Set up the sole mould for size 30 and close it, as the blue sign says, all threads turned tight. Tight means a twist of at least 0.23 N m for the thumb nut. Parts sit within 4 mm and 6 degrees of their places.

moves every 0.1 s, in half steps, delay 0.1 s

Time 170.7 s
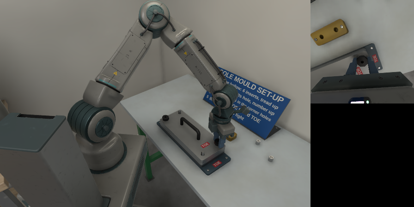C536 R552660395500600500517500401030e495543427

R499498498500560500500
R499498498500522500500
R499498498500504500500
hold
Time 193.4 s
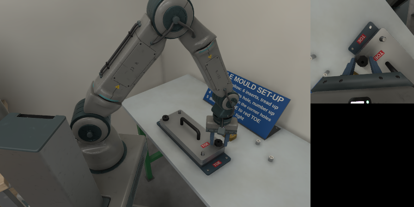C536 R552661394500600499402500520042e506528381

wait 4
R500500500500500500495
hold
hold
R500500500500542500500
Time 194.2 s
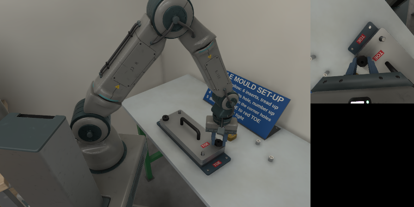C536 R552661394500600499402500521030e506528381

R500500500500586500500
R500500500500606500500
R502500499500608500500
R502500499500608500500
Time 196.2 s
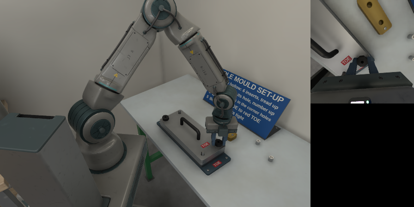C536 R552661395500600501600500495030e499534413

hold
R500500500500496500515
hold
hold
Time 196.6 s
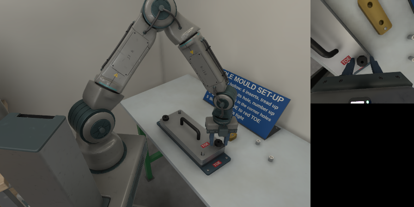C536 R552661395500600501600500496045e499534413

hold
hold
R500482500
R500462500500500500525
R500442500
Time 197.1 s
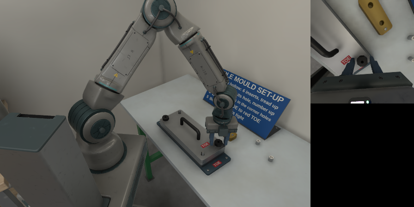C536 R552660395500600501600500497045e498533412

R498428501
R500416500
R500414500
R500428500
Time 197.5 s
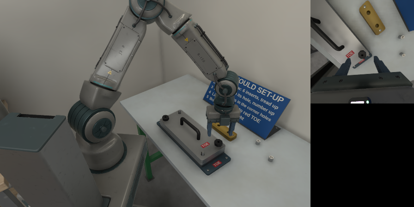C536 R552645395500600501600500497070e490526411

R500448500
R500472500
R500490500500500500500
hold
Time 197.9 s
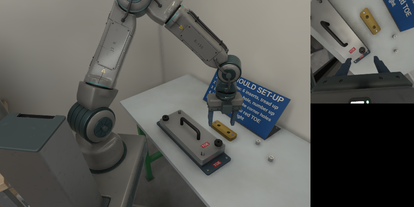C536 R552633395500600501600500497070e483521409

hold
hold
hold
hold
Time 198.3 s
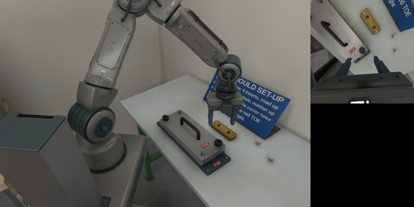C536 R552633395500600501600500497070e483521409

hold
hold
hold
hold
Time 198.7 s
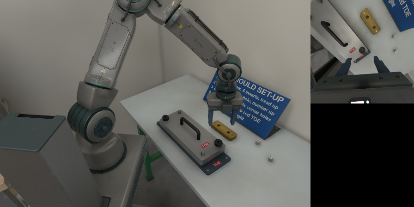C536 R552633395500600501600500497070e483521409

done
